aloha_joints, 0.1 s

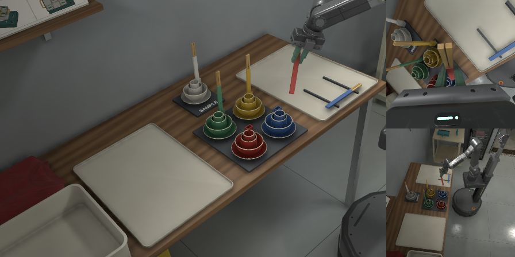R joints -21 20 100 -2 40 73, 520 104 243, 33 11 -94, -71 -62 -32, 17. Torso joints 470. Base. Camera -182 1431 1155, 54 -56 -63, -77 -63 -11
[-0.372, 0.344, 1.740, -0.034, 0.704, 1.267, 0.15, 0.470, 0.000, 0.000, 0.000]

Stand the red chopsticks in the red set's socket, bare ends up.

[-0.498, 0.370, 1.750, -0.255, 0.657, 1.425, 0.07, 0.470, 0.000, 0.000, 0.000]
